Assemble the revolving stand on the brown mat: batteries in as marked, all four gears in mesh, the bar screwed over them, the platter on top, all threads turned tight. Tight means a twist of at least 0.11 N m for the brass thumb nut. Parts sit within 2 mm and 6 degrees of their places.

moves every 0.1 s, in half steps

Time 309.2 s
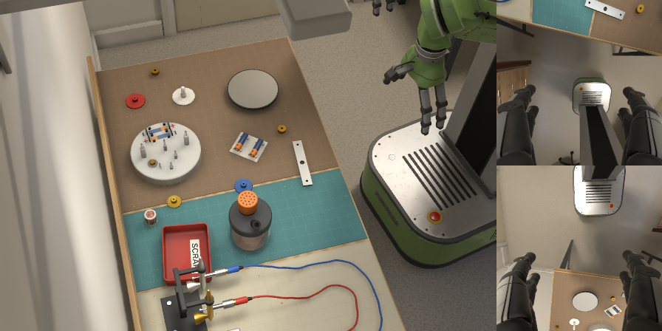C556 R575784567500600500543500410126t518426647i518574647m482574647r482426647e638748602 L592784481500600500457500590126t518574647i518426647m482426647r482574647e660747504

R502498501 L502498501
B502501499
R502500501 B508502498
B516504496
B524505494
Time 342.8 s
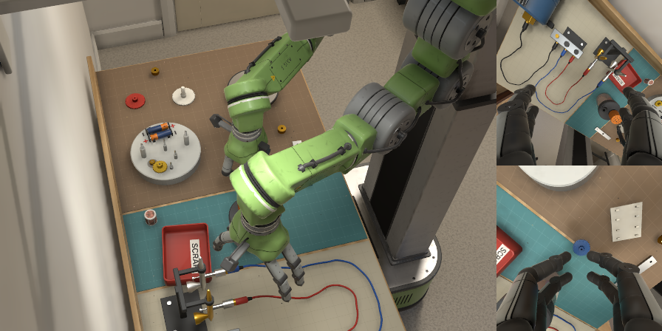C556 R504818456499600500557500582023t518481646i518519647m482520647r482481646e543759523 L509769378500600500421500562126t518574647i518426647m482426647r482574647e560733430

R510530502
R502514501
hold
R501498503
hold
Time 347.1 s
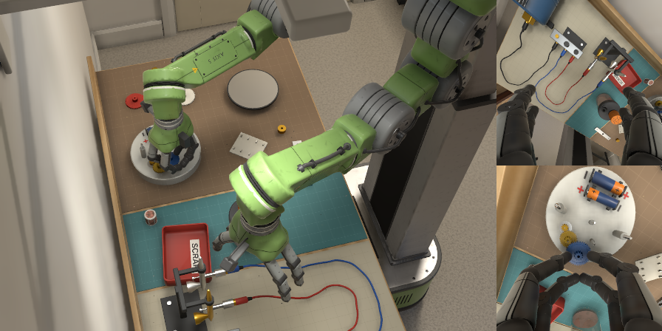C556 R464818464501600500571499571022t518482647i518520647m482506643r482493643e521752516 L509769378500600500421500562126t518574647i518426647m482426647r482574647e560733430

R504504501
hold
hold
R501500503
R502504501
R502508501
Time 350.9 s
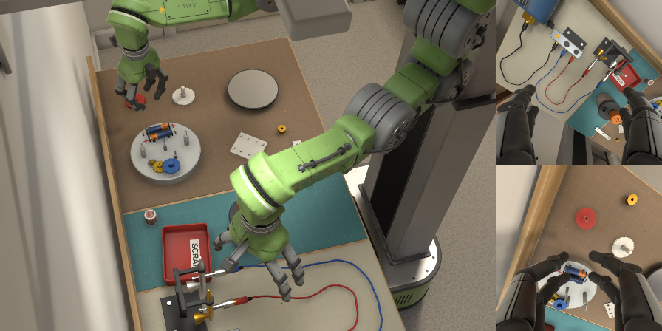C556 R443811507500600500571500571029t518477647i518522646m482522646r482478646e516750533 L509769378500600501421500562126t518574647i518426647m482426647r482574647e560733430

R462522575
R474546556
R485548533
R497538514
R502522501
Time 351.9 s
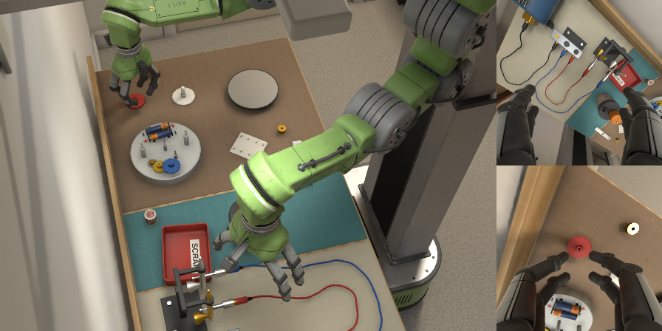C556 R437824517500600500571500571031t518476647i518523646m482523647r482477647e511753538 L509769378500600500421500562126t518574647i518426647m482426647r482574647e560733430

R504538501m500507500
R502538501499500502500
R502532501
R501522503
R501510503
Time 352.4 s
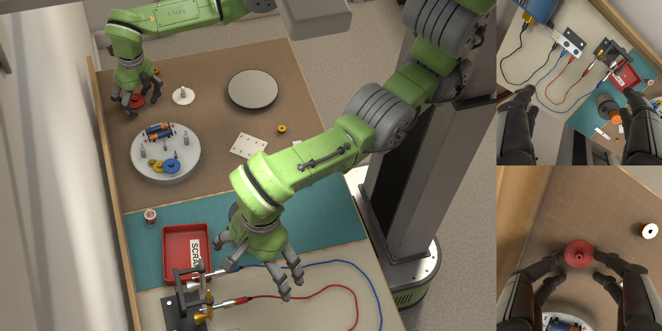C556 R437833517500600500571500571043t518471647i518529646m482529647r482471647e511755537 L509769378500600500421500562126t518574647i518426647m482426647r482574647e560733430

hold
hold
Rt500506500i500495500m500495500r500505500
R502502501t500512500i500489500m500489500r500511500
Rt500509500i500492500m500488500r500512500
Rt500502499i500495499m500498499r500502499
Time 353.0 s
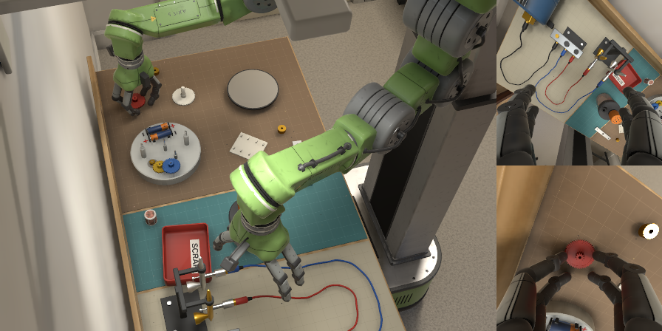C556 R437832517499600500571500571037t518475648i518528648m482521647r482479647e511755537 L509769378500600500421500562126t518574647i518426647m482426647r482574647e560733430

Rt500510497i500485496m500492497r500508497
Rt500512497i500483496m500492497r500508497
Ri500482495m500490497r500510497
Rt500510497i500484496m500493498r500507498
R504502501r500505499
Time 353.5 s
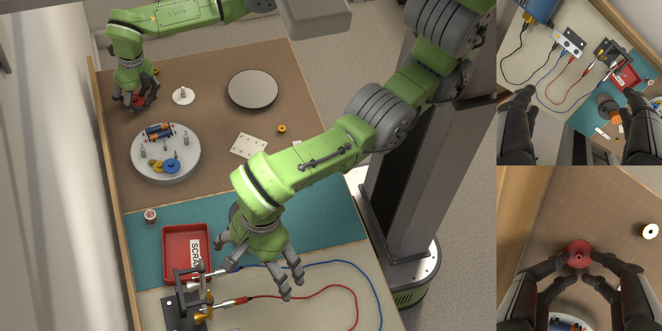C556 R437832517499600500571501571029t518479647i518524647m482510643r482490643e511755537 L509769378500600500421500562126t518574647i518426647m482426647r482574647e560733430

R504490501
R504470501
R503438499
R507418494
R522414472500502500500
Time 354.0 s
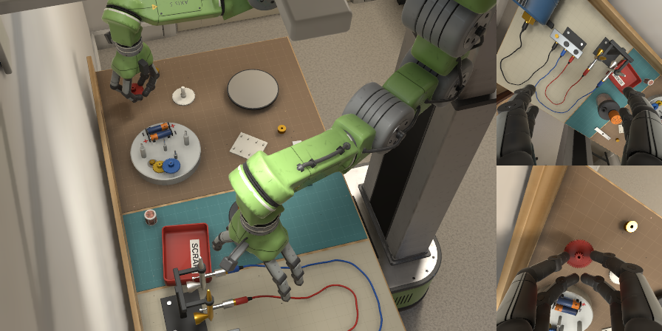C556 R438819516499600500571501571029t518479647i518524647m482509643r482492643e513753538 L509769378500600500421500562126t518574647i518426647m482426647r482574647e560733430

R536424447501506498500
R548452426501508498500
R556480412501510498500
R560494407501510498500
R558496407499508497500
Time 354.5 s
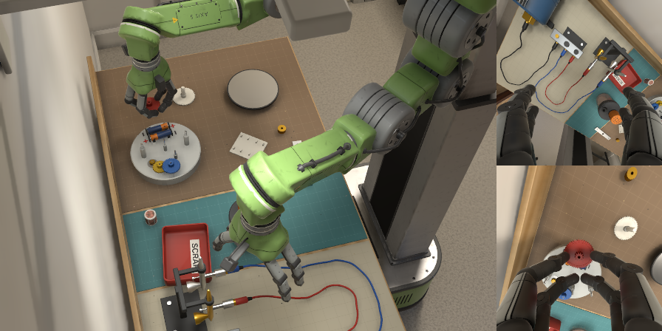C556 R452810494499600500576500565030t518479647i518524647m482509643r482492643e520752531 L509769378500600500421500562126t518574647i518426647m482426647r482574647e560733430

R559500409499508497500
R558500411498508499500
R556508417498506499500
R547516428498504499500
R530526456
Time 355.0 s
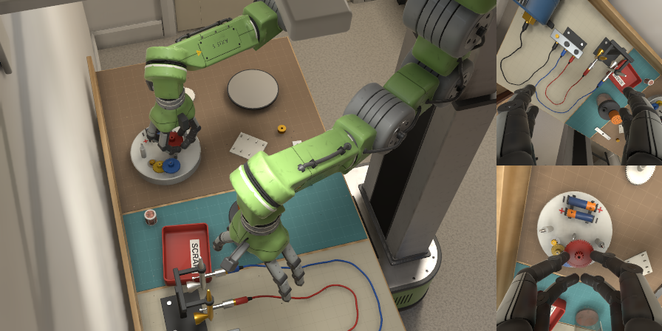C556 R465813471500600500580500561030t518479647i518524647m482509643r482492643e524753522 L509769378500600500421500562126t518574647i518426647m482426647r482574647e560733430

R512532485
R503522499
hold
hold
hold
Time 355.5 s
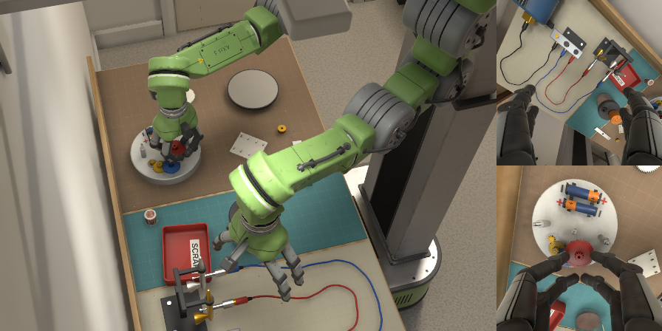C556 R466817470500600500580500560030t518479647i518524647m482509643r482492643e525755521 L509769378500600500421500562126t518574647i518426647m482426647r482574647e560733430

hold
R501502503
R499506504
R499508504
R499508502
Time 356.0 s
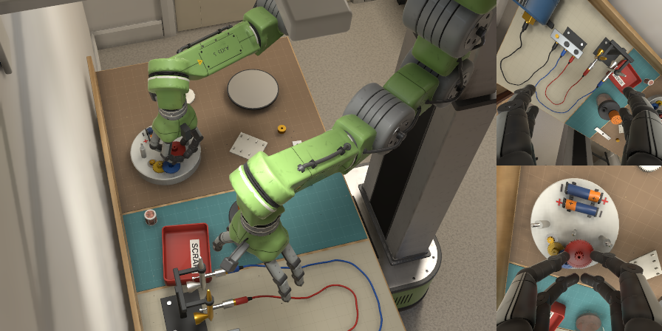C556 R465819470500600500580500561030t518479647i518524647m482509643r482492643e524755521 L509769378500600500421500562126t518574647i518426647m482426647r482574647e560733430

R501508503
R501510503499502502500
R501510503
R502510501
R501508503
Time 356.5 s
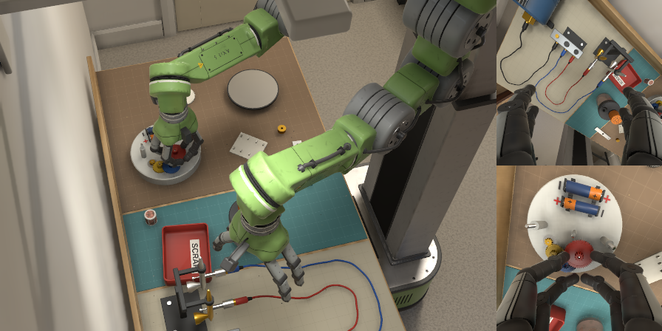C556 R465822470500600500580501560029t518479647i518524647m482509643r482492643e525756521 L509769378500600500421500562126t518574647i518426647m482426647r482574647e560733430

R501508503
hold
hold
R501502503r500499500
Rt500506497i500488496m500504501r500495501
Rt500500499i500496498m500511503r500487503
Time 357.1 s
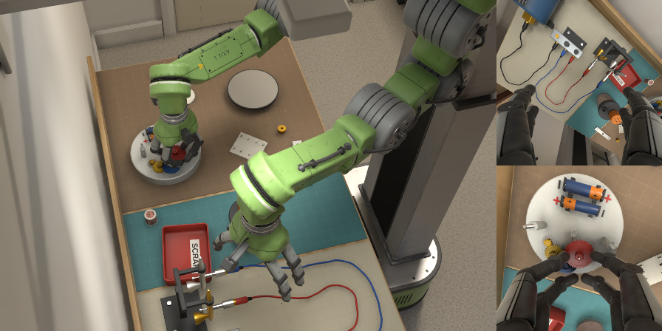C556 R465822470499600500580501560030t518479647i518524647m482510643r482491643e525756521 L509769378500600500421500562126t518574647i518426647m482426647r482574647e560733430

Rt500495500i500501499m500516504r500483504
Rt501495501i500502500m500514503r500486503
Rt501494500i500503500
Rt501495500
Rt500497500
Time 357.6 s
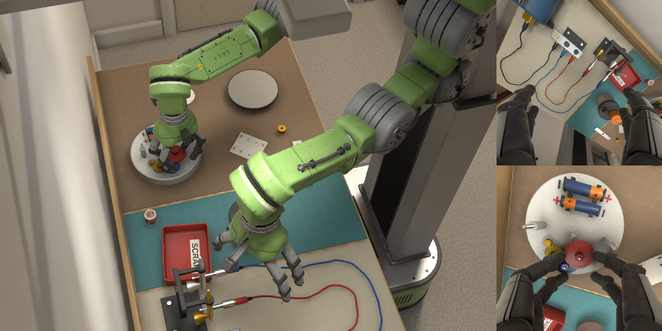C556 R465823470499600500580501560039t519472646i518527646m482526646r482474647e525756521 L509769378500600500421500562126t518574647i518426647m482426647r482574647e560733430

R501496503i500502500
R501484503i500499500m500499500r500501500
R503470503t500504499i500493498m500493498r500506498
R503454510t500508498i500488497m500488497r500511497
R502444522500496500500t500501500i500499500m500499500r500501500
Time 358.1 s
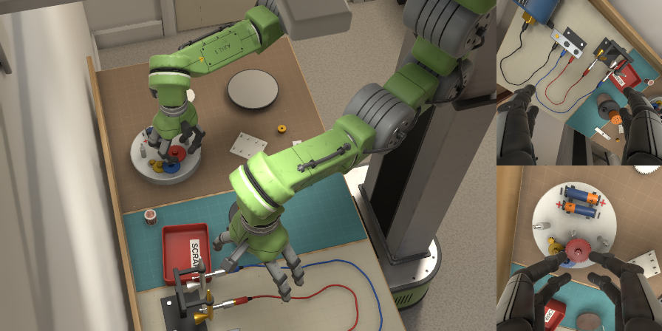C556 R465817471499600499580501560031t519475646i518522645m482521645r482479645e525755522 L509769378500600500421500562126t518574647i518426647m482426647r482574647e560733430

R504458555501488498500i500505502m500506502r500494502
R506482588503476499500i500507502r500492502
R505494603502466501500m500505501
R506498605500462500500
R505500607501460498500
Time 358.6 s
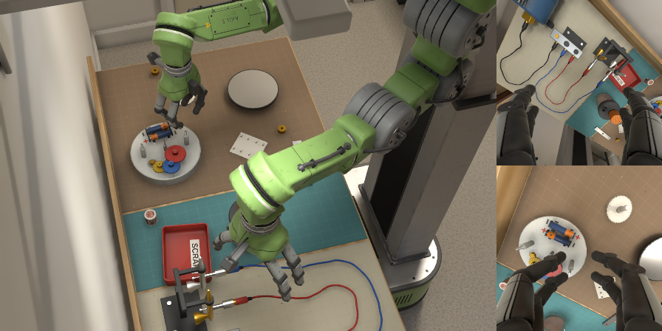C556 R467811495499600499561501579037t519473646i518526647m482526647r482474647e533757534 L509769378500600501421500562126t518574647i518426647m482426647r482574647e560733430

R506502605503458499500
R506504605503458499500
R506510601503460499500
R504528588502464501500
R504546566502472501500
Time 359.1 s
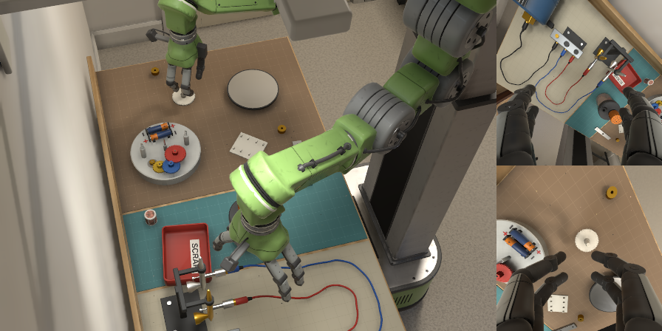C556 R468814519499600499532501595037t519473646i518526647m482526647r482473647e541757544 L509769378500600501421500562126t518574647i518426647m482426647r482574647e560733430

R503548537502484501500
R501538513
R501520503
hold
hold
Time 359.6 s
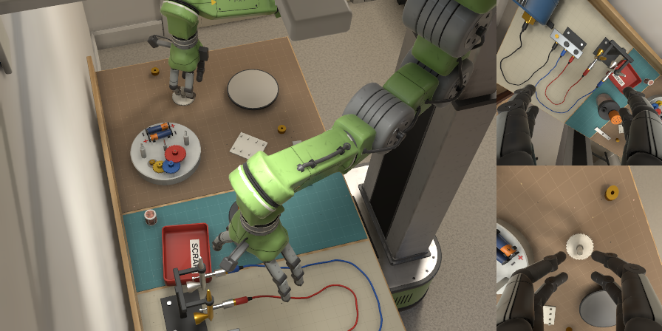C556 R468822523499600500525500597037t519473646i518526647m482526647r482473647e543760546 L509769378500600500421500562126t518574647i518426647m482426647r482574647e560733430

hold
R503514503t500497500i500503500m500503500r500497500
R503530503t500493500i500507500m500507500r500493500
R503540503
R502540501
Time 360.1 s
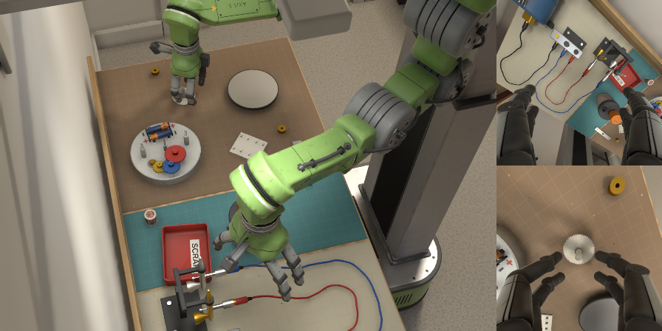C556 R469828524500600500525500597048t519468646i518531647m482531647r482468647e543762546 L509769378500600500421500562126t518574647i518426647m482426647r482574647e560733430

R502532501500500500500
R502522501
R501512503
R501502503
hold
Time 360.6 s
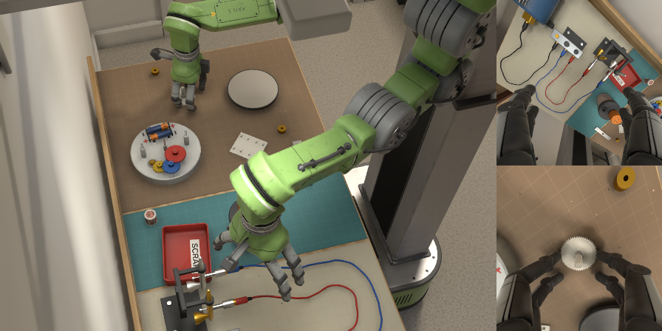C556 R469833523500600500525500597051t519466646i518533647m482533647r482467647e542763546 L509769378500600500421500562126t518574647i518426647m482426647r482574647e560733430

hold
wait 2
Rt500505500i500494500m500494500r500506500
Rt500511500i500489500m500489500r500511500
Rt500511500i500488500m500488500r500512500
Rt500501499i500496499m500498499r500502499
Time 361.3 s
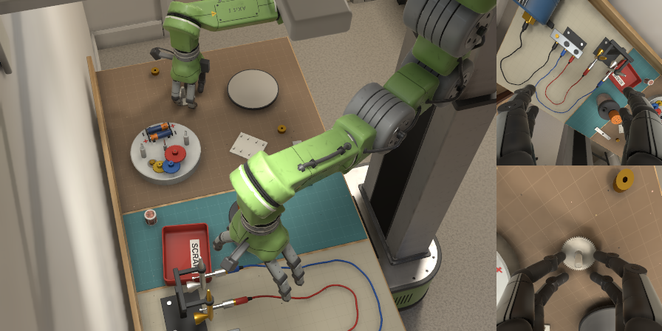C556 R468832523499600500525500597038t519474647i518528647m482523647r482476647e542763546 L509769378500600500421500562126t518574647i518426647m482426647r482574647e560733430

Rt500507498i500486496m500491497r500509497
Rt500509498i500486496m500490497r500510497
Ri500485496m500489497r500511497
Rt500511498i500484496m500492498r500508498
Rt500511497
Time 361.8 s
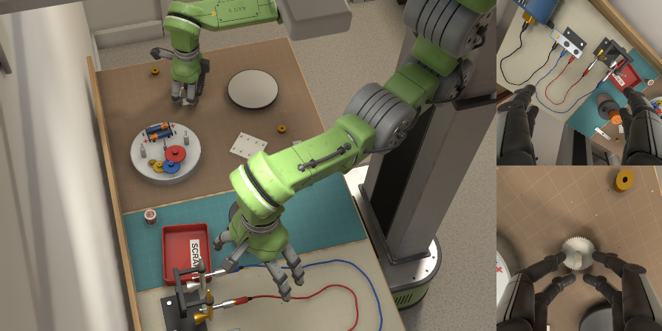C556 R468832523499600500525500597037t519474647i518527647m482512643r482487643e543763546 L509769378500600500421500562126t518574647i518426647m482426647r482574647e560733430

hold
hold
R502490501
R502472501
R499444497
R500424489500496500500
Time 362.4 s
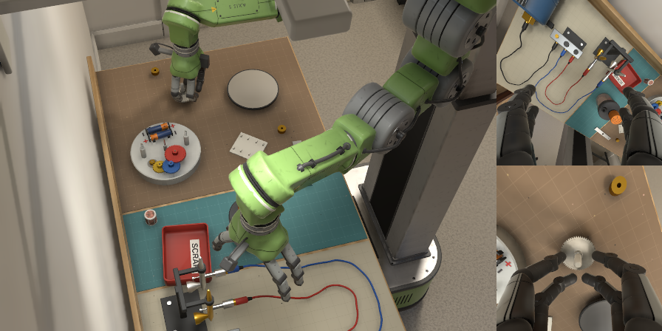C556 R468828523500600500525500597037t519474647i518527647m482511643r482489643e543762546 L509769378500600500421500562126t518574647i518426647m482426647r482574647e560733430

R496418466500484500500
R492426443501470498500
R486448420501462498500
R483470405500460500500
R484488399498460499500
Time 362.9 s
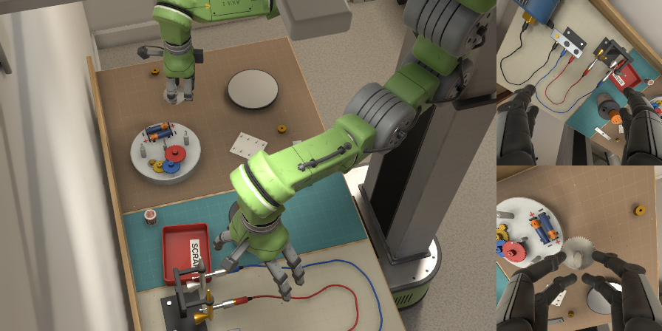C556 R466811509500600501502499600037t519474647i518527647m482511643r482489643e535755539 L509769378500600500421500562126t518574647i518426647m482426647r482574647e560733430

R484496399498460499500
R484498404498464499500
R486502415497472501500
R492512443
R496518471497496501500
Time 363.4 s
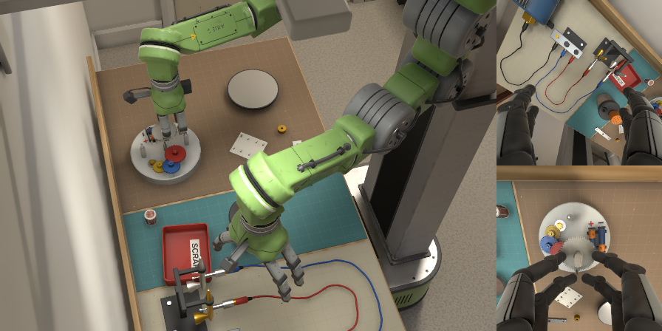C556 R461812483500600501471499596037t519474647i518527647m482511643r482489643e525751526 L509769378500600500421500562126t518574647i518426647m482426647r482574647e560733430

R499514491
hold
hold
hold
hold
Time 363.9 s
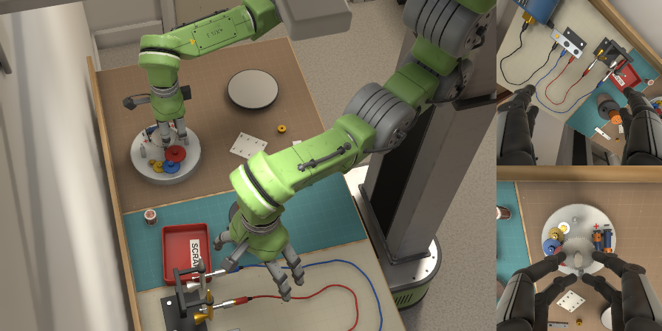C556 R461813481500600500471500596037t519474647i518527647m482511643r482489643e524751526 L509769378500600500421500562126t518574647i518426647m482426647r482574647e560733430

R499502502
R499506504
R499508504
R501508503
R501508503
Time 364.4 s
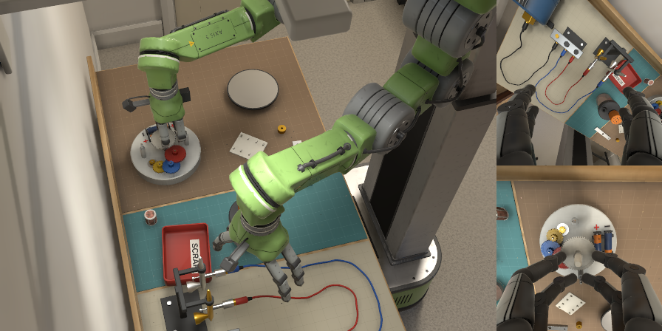C556 R460815481500600500471500596037t519474647i518527647m482511643r482489643e524752526 L509769378500600500421500562126t518574647i518426647m482426647r482574647e560733430

R501508503
R501508503
R501510503
R501510503
R501514503
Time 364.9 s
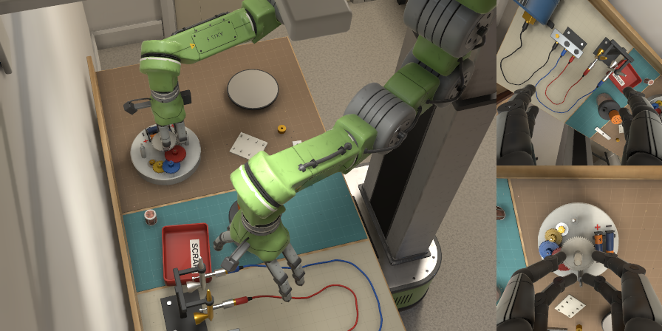C556 R461818481500600500471500596037t519473647i518527647m482511643r482489643e524753526 L509769378500600500421500562126t518574647i518426647m482426647r482574647e560733430

R499514502
R499508502
R501508503
R501508503
R501504503
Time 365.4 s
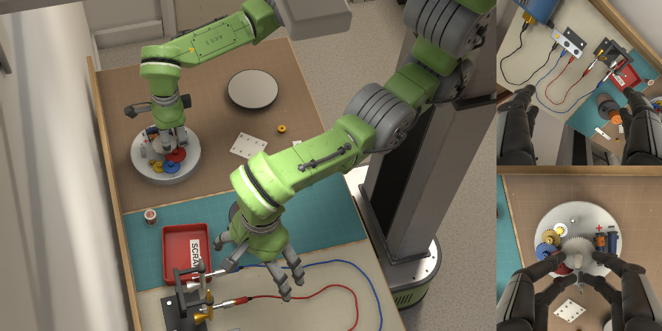C556 R460821481500600500471500596037t519474647i518527647m482511643r482489643e524754526 L509769378500600500421500562126t518574647i518426647m482426647r482574647e560733430

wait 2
Rt500510498i500485496m500502501r500498501
Rt500504499i500493498m500509502r500491502
Rt500498500i500501500m500517504r500483504
Rt500496500i500504500m500518503r500482503
Rt500495500i500505500
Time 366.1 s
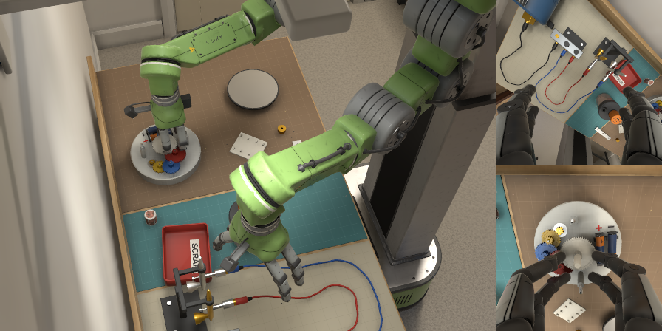C556 R460821481500600500471500596039t519472647i518527647m482524646r482475646e524754526 L509769378500600500421500562126t518574647i518426647m482426647r482574647e560733430

Rt500495500i500506500
Rr500498500
Rt500499500i500501500
R501492503t500501500i500499500
R501478503
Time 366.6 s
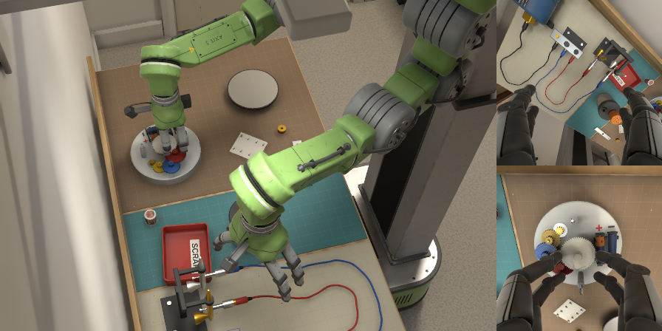C556 R460821481500600500471500596049t519468647i518532647m482531646r482469646e524754526 L509769378500600500421500562126t518574647i518426647m482426647r482574647e560733430

R504460501
R510444502
R537448499500508500500
R572470498500524500500
R596488497501544498500
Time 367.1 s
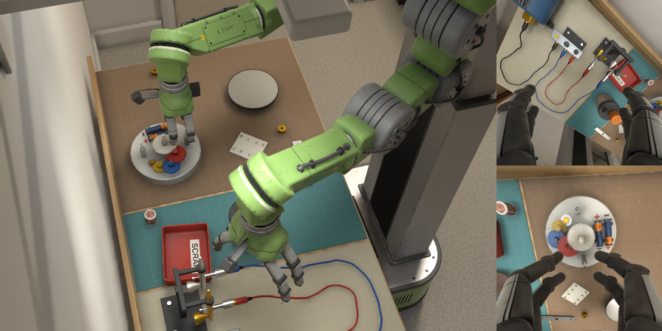C556 R468809481499600499479501598047t519469647i518531647m482531646r482469646e530752528 L509769378500600501421500562126t518574647i518426647m482426647r482574647e560733430

R605496496501562498500
R605500494501574498500
R605502494501576498500
R605502494501576498500
R605504494501578498500
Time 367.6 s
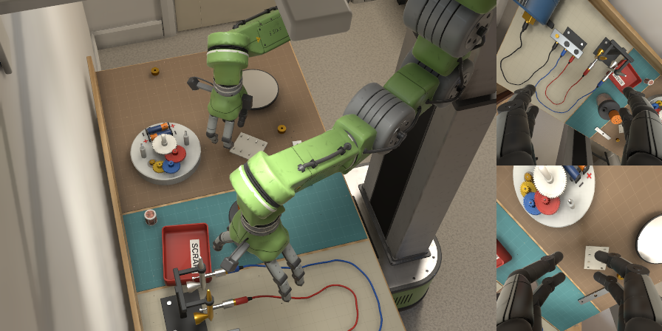C556 R493809478499600499535501594046t519469647i518531647m482531646r482469646e547759536 L509769378500600501421500562126t518574647i518426647m482426647r482574647e560733430

R605504496501578498500
R605506496499578497500
R605512494499576497500
R605518496501576496500
R596528497501568496500
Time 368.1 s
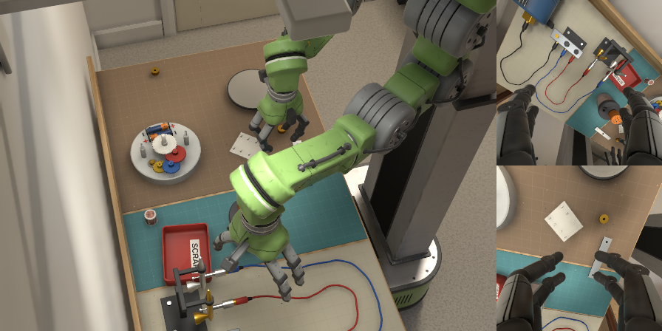C556 R524811476499600500591501541046t519469647i518531647m482531646r482469646e556765544 L509769378500600500421500562126t518574647i518426647m482426647r482574647e560733430

R581542495499550497500
R556548498499530497500
R530544501
R510530502
hold
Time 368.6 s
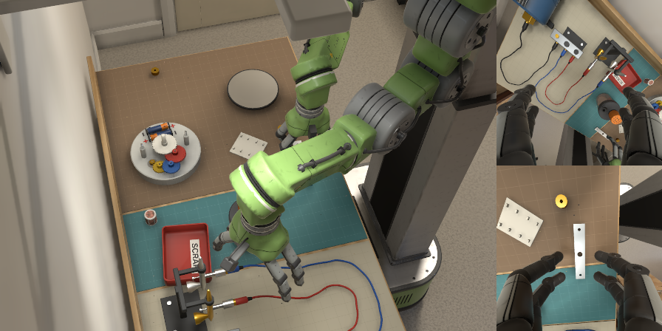C556 R536822475500600500599500517046t519469647i518531647m482531646r482469646e558770548 L509769378500600500421500562126t518574647i518426647m482426647r482574647e560733430

hold
hold
R503514503t500503500i500497500m500497500r500502500
R503530503t500508500i500492500m500492500r500508500
R501538503t500501500i500498500m500498500r500502500
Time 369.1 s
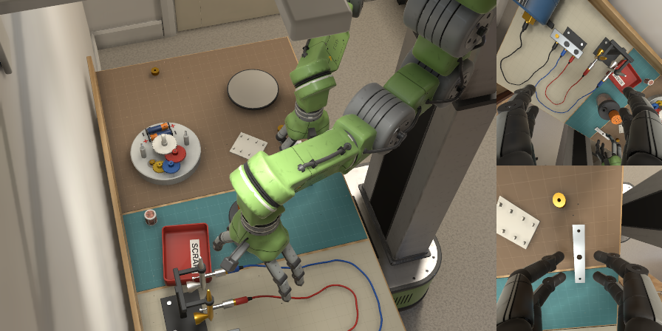C556 R536824475500600500599500517044t519470647i518530647m482530646r482470646e559771548 L509769378500600500421500562126t518574647i518426647m482426647r482574647e560733430

R501540503t500505499i500492499m500493499r500508499
R501534503t500504500i500497500m500497500r500503500
R502522501i500495500m500496500r500504500
R502510501t500504500i500496500m500496500r500504500
Ri500496499
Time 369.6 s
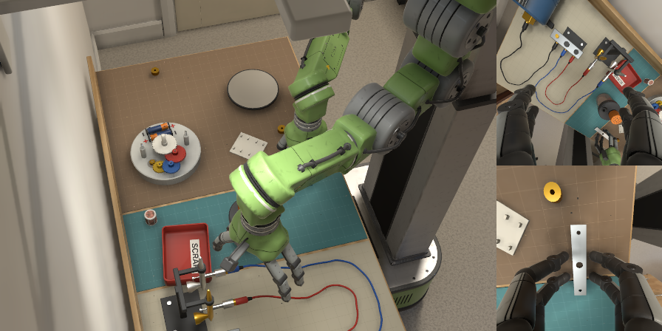C556 R536833475500600500599500517028t519478646i518522646m482522646r482478646e559773549 L509769378500600500421500562126t518574647i518426647m482426647r482574647e560733430

Rt500505499i500491498m500491498r500509498
Rt500501500i500499500m500499500r500501500
Rt500504499i500495499m500495499r500505499
Rt500503500i500499501m500499501r500501501
Rt500503501i500497501m500498501r500502501
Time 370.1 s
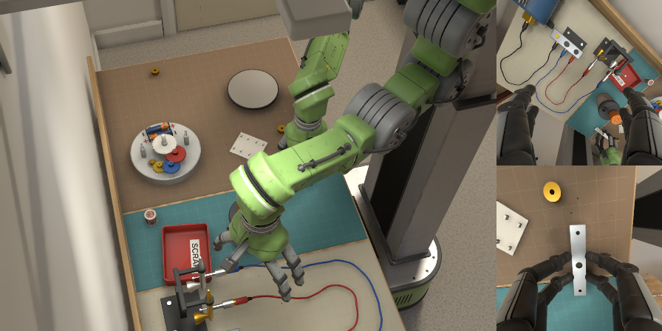C556 R536833475500600500599500517019t519482646i518517645m482517645r482483645e559773549 L509769378500600500421500562126t518574647i518426647m482426647r482574647e560733430

Rt500503501i500502501m500502501r500498501
Rt500502500i500496499m500496499r500504499
Rt500504498i500493497m500492497r500507497
Rt500505498i500490497m500490497r500510497
R501500503t500505498r500507498
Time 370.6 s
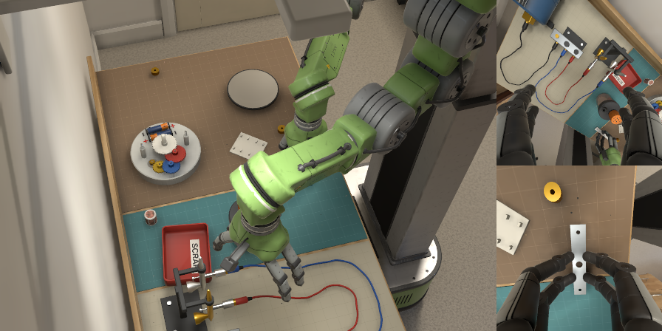C556 R536832475500600500599500517010t519487645i518513645m482513645r482487645e559773549 L509769378500600500421500562126t518574647i518426647m482426647r482574647e560733430

R500500504r500506499
Rt500503499i500493498m500493498r500507498
R501500503t500503499i500493497m500492497r500509497
R501500503i500491496m500491496r500510496
Rt500505498i500490496m500490496r500512496
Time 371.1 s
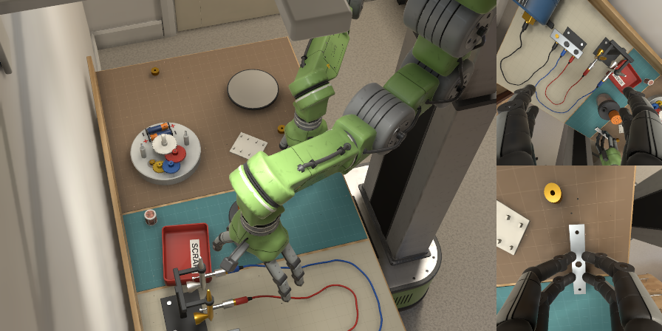C556 R536832475500600500599500517007t519489645i518512645m482512645r482487646e559773549 L509769378500600500421500562126t518574647i518426647m482426647r482574647e560733430

Ri500489495m500488495r500513495
Rt500506497i500487494m500487494r500514494
R501498503t500507497i500486494m500486494r500516493
R501486503t500508496i500485493m500485493r500517492
R499468502t500509496i500484493m500484493r500518492
R495444502500502500500
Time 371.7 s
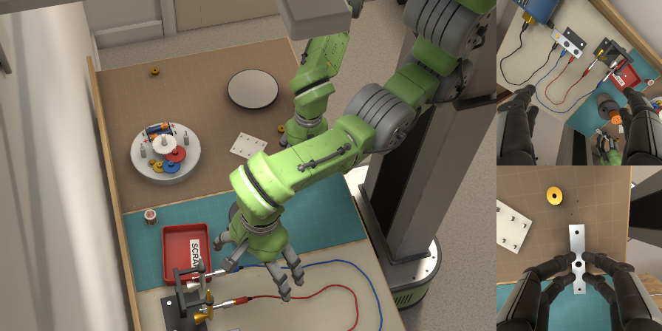C556 R536830475500600500599500517007t519489645i518511645m482512645r482486646e559772549 L509769378500600500421500562126t518574647i518426647m482426647r482574647e560733430

R484428502500504500500
R458424503500518500500
R432430504502534501500
R414448505502548501500
R403464505500556500500
